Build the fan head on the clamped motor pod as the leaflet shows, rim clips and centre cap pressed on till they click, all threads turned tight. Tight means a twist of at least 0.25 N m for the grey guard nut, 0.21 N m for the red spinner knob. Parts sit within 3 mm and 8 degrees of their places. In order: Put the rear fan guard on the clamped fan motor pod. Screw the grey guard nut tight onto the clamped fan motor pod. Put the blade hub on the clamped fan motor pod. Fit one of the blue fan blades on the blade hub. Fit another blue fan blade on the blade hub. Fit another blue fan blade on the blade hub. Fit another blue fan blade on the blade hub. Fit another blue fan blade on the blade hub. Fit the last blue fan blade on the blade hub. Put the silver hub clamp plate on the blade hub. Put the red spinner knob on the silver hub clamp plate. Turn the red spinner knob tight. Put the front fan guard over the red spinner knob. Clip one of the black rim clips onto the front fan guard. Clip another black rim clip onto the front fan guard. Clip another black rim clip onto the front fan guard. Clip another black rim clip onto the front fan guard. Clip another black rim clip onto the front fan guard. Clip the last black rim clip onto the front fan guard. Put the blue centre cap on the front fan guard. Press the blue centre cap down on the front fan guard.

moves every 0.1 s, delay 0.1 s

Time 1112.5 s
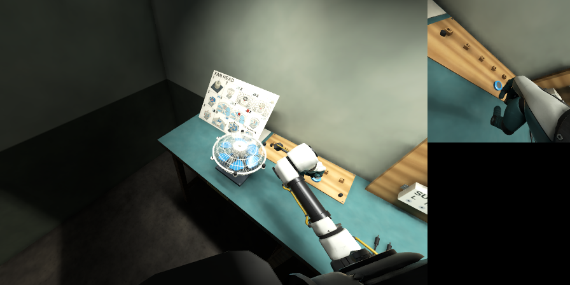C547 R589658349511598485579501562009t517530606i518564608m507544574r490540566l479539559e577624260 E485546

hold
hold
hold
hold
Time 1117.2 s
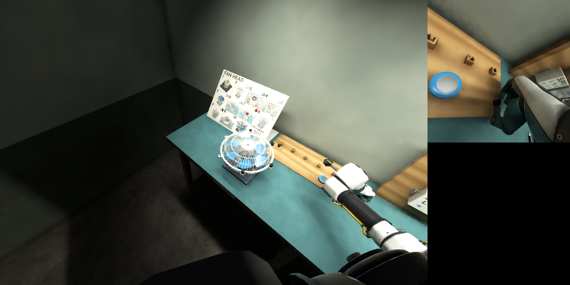C547 R639677335507598480594500533009t517530606i518564608m507544574r490540566l479539559e600606256 E485546

Rt500505500i500495500
hold
Ri501495500
Ri501495500
Rt500499500i500497500
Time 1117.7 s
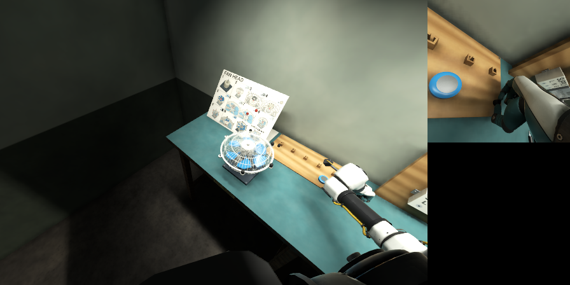C547 R639677335507598480594500533002t517534607i518560608m507544574r490540566l479539559e600606256 E485546

Rt500499499i500498499
Rt501502498i501497498m500500498r500500497l500500498
Rt501505497i501496497m500500497l501500497
Rm500500497r500500497
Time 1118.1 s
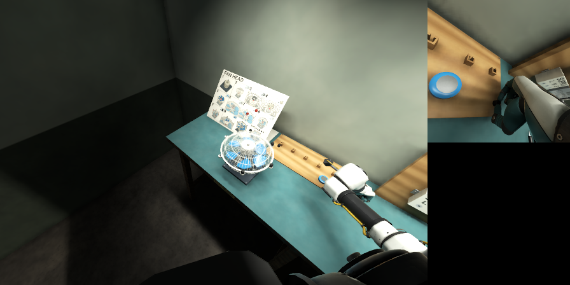C547 R639677335507598480594500533002t518534606i519558608m507544573r490541564l478539558e600606256 E485546

Rt501506498i501494498m500500497r500500497l501501497
Rm500500497r500500497
Rt500506498m500500497r500500497l500500498
Rm500500497r500500497l500500498
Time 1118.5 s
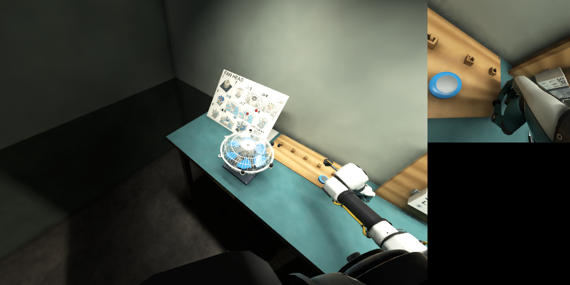C546 R639677335507598480594500533001t518534606i519557608m507544569r490540561l479540555e600606256 E485546

hold
R499492498m500500497r500501497l500501498
R498481499500499500500
R490471506497497499500t501506497i501494496m500500497l500501498
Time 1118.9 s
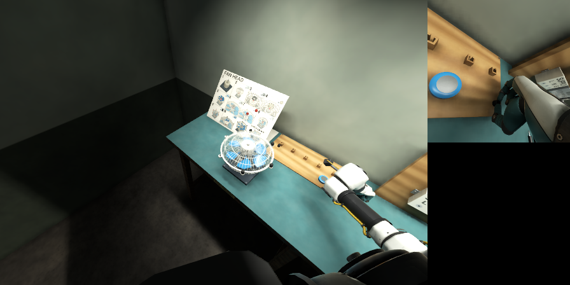C547 R639675335507598480594500534001t517534606i519557608m507544565r491541558l479541553e602603256 E485546

R477466517494494497500m500501498r499501499
R463467527493492497500
R456470531493492497500
R453473531495492499500
